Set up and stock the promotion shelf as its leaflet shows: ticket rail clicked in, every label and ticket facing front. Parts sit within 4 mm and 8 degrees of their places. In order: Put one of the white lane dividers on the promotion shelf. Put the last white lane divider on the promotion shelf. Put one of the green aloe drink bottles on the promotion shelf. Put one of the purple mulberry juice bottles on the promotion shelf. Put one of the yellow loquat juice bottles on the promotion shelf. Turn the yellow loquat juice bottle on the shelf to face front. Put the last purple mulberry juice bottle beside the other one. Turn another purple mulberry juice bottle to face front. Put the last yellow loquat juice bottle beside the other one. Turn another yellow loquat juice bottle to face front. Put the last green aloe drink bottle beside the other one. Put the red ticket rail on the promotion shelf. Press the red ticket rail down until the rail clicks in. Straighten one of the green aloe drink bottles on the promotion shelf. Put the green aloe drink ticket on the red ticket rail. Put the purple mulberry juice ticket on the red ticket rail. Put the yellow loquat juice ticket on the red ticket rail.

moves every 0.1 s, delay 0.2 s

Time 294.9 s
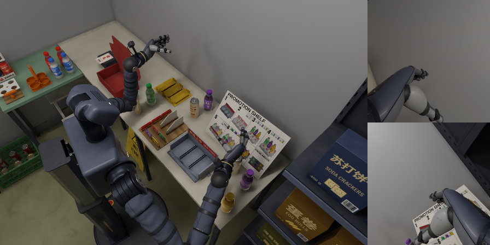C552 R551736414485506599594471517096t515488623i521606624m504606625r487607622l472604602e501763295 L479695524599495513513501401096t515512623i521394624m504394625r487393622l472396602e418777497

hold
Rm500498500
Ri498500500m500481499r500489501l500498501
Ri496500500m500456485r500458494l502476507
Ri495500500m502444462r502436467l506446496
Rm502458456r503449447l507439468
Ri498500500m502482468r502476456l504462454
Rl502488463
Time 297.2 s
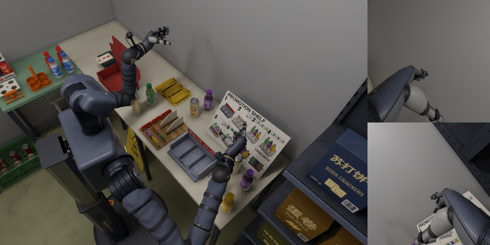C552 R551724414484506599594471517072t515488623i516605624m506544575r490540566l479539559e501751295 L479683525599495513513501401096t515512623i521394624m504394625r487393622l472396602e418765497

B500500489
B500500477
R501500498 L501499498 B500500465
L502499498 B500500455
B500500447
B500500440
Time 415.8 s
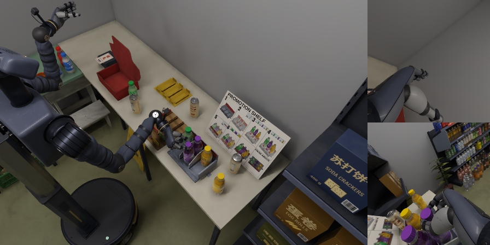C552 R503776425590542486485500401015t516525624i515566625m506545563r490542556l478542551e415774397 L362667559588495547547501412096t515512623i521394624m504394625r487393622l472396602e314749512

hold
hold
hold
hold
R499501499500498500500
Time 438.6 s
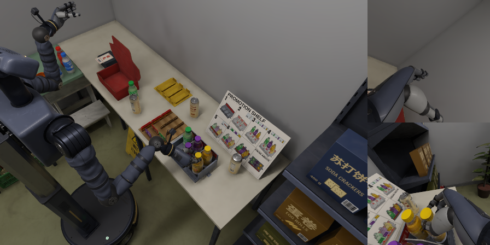C552 R516777410572558538547500412015t514526624i515567625m506545563r490541557l478541551e415773359 L362667559588495547547501412096t515512623i521394624m504394625r487393622l472396602e314749512

R499498503500518499500
R499498503500517500500e509500530
R500499503500515500500
R500498501500512500500
R499498501500509500500
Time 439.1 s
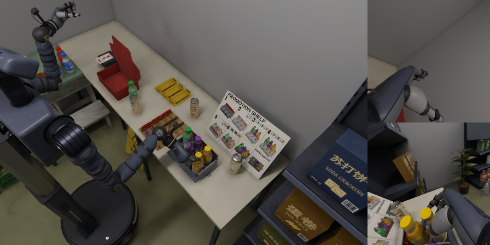C552 R515776410581557515518500402015t514526624i515567625m506545563r490542556l478541551e417775376 L362667559588495547547501412096t515512623i521394624m504394625r487393622l472396602e314749512

R499498501500506500500
R499499501500504500500
R499499500500502500500
R499499500
hold
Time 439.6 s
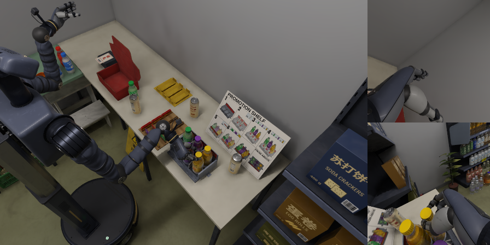C552 R516776410582557502502500400015t515526624i515567625m506545563r490542556l478541551e420774384 L362667559588495547547501412096t515512623i521394624m504394625r487393622l472396602e314749512

hold
hold
hold
hold
hold
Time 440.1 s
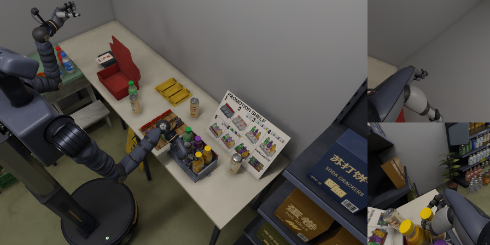C552 R516776410582557502502500400015t515526624i515567625m506545563r490542556l478541551e420774384 L362667559588495547547501412096t515512623i521394624m504394625r487393622l472396602e314749512

hold
hold
hold
hold
hold
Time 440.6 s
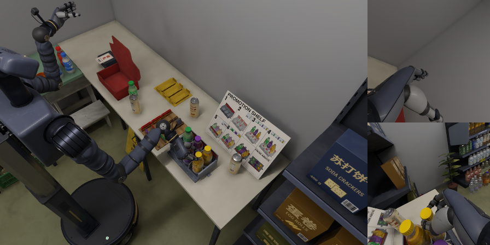C552 R516776410582557502502500400015t515526624i515567625m506545563r490542556l478541551e420774384 L362667559588495547547501412096t515512623i521394624m504394625r487393622l472396602e314749512

hold
hold
hold
hold
hold
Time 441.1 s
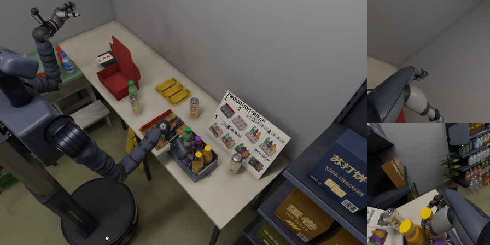C552 R516776410582557502502500400015t515526624i515567625m506545563r490542556l478541551e420774384 L362667559588495547547501412096t515512623i521394624m504394625r487393622l472396602e314749512

hold
hold
hold
hold
hold
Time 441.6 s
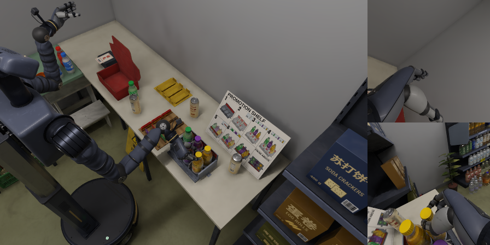C552 R516776410582557502502500400015t515526624i515567625m506545563r490542556l478541551e420774384 L362667559588495547547501412096t515512623i521394624m504394625r487393622l472396602e314749512

hold
hold
hold
hold
hold
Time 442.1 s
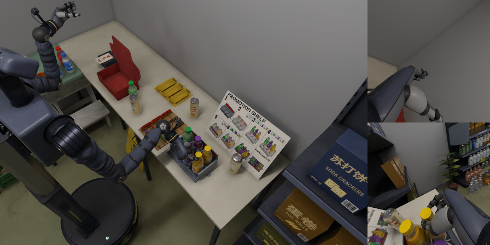C552 R516776410582557502502500400015t515526624i515567625m506545563r490542556l478541551e420774384 L362667559588495547547501412096t515512623i521394624m504394625r487393622l472396602e314749512

hold
hold
hold
Rt504517495i503484496r500501500
hold
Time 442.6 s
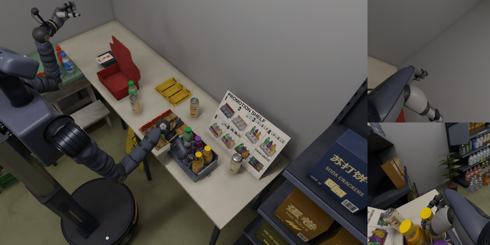C552 R516776410582557502502500400015t515526624i515567625m506545563r490542556l478541551e420774384 L362667559588495547547501412096t515512623i521394624m504394625r487393622l472396602e314749512

R500500500
R500501500
R500503500
R500504500
R500504500
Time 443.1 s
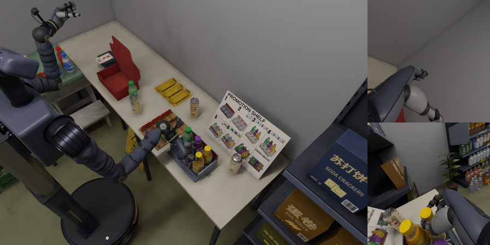C552 R516776410582557502502500400014t516527624i515568626m506545563r490543556l478541551e420774384 L362667559588495547547501412096t515512623i521394624m504394625r487393622l472396602e314749512

hold
hold
hold
R500500499
R500497499
R500495499t501516496
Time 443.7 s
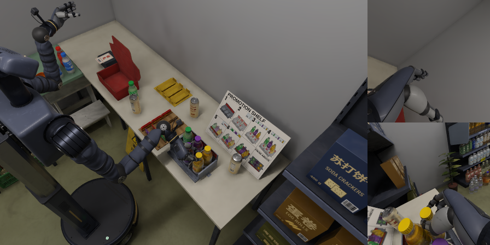C552 R516778410582557502502500400014t516526624i516568626m506545563r490543556l478541551e419774384 L361667559588495547547501412096t515512623i521394624m504394625r487393622l472396602e314749512

R500494500
hold
R499499499
R499502499
R499503499
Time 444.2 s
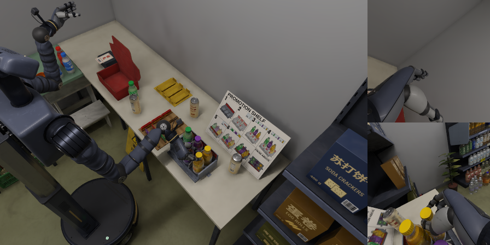C552 R516776410582558502502500400015t515526624i516568626m506545563r490543556l478541551e420774384 L362667559588495547547501412096t515512623i521394624m504394625r487393622l472396602e314749512

R499503499
hold
R499501500
hold
hold
Rt502512497i501487497
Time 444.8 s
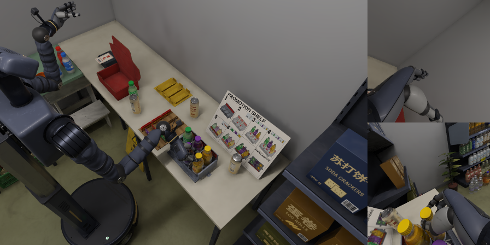C552 R516778410582557502502500400015t516526624i516567626m506545563r490543556l478541551e419775384 L361667559588495547547501412096t515512623i521394624m504394625r487393622l472396602e314749512

Rt500504499i500496499
Rt500499500i500501500
Rt500498500i501502500
Rt500497500i501503500
Rt500496500i500504500
Rt499494500i499506500m500499505r500499502l500500503
Ri499504500m500500506r500498506l500499503
Rm500500506r500499505l501498506
Rt500499500m500500506r500499503l500498505
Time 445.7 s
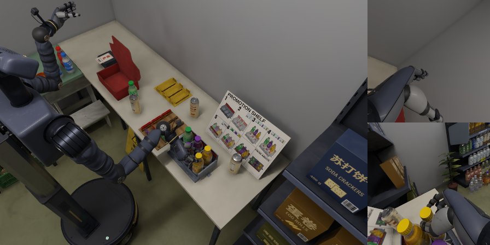C552 R516778410582557502502500400023t516521624i516573626m506544564r490543557l478541552e419775384 L361667559588495547547501412096t515512623i521394624m504394625r487393622l472396602e314749512

R500499500m500499505r500500502l500500503
R498492500r500500502l500500502
R495484500m500500502r500500502
R492477504500499500500r500500502e503499501
R489474509500497500500t500498500i500502499r500500502l500500501e504499502
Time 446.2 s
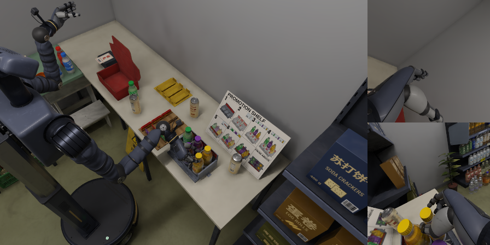C552 R515776410582557502502500400026t515518624i515575626m506543573r490541563l478540558e419775384 L361667559588495547547501412096t515512623i521394624m504394625r487393622l472396602e314749512

R483477518500492500500
R478483527500487501500i500502500r500499501
R478490529500484501500r500499501
R480495526500483501500e491503490
R482499524499482501500
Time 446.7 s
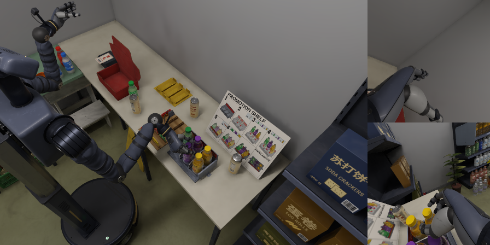C552 R507765418581558511514500401029t515516624i515577625m506544574r490541565l478540559e418775385 L362667559588495547547501412096t515512623i521394624m504394625r487393622l472396602e314749512

R484500523499481501500e498501482
R484501524500482501500e500500482
R483501524500482501500e498500485
R483501524500481501500e497500487
R484500524500482501500e499500488
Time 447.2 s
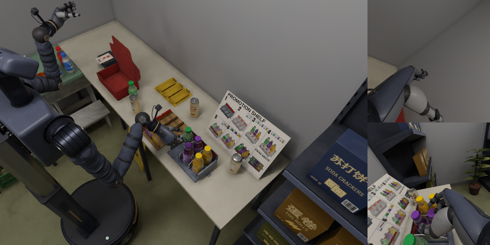C552 R497764433571560537546500411029t515516624i515578626m506544574r490540566l478540559e415776378 L361667559588495547547501412096t515512623i521394624m504394625r487393622l472396602e314749512

R484500523499482501500
R484501524499482501500
R484500524500482500500
R484500524500481500500e507497489
R484500524499481501500e510496490
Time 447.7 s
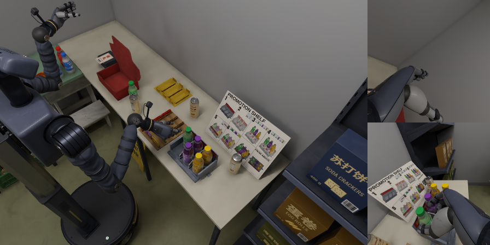C552 R487764447554562558573500432029t515516624i515578626m506544574r490540566l478540559e414776372 L361667559588495547547501412096t515512623i521394624m504394625r487393622l472396602e314749512

R485501524499482501500e510496494
R485500525499482501500e511497495
R484500525499481501500e512496496
R485500525499482500500e513496497
R485501525499482500500e515495498
